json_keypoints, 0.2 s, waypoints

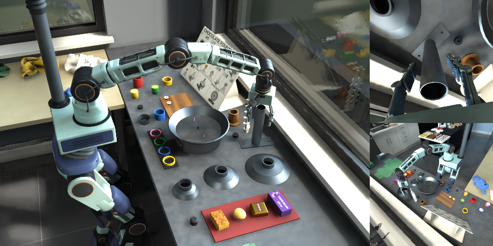R 720 -147 897, 11 13 -99, -74 67 0, 74. Base. Camera -76 -1336 1971, 28 74 -62, 94 -35 0
{"arm": {"points": [706.4, -161.9, 1015.2, 754.3, -178.3, 896.8, 685.0, -115.3, 897.0]}, "base": [0.0, 0.0, 0.000]}

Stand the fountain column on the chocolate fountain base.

{"arm": {"points": [706.4, -162.1, 1015.5, 739.5, -165.1, 897.1, 699.8, -129.0, 897.2]}, "base": [-0.1, 0.2, 0.000]}
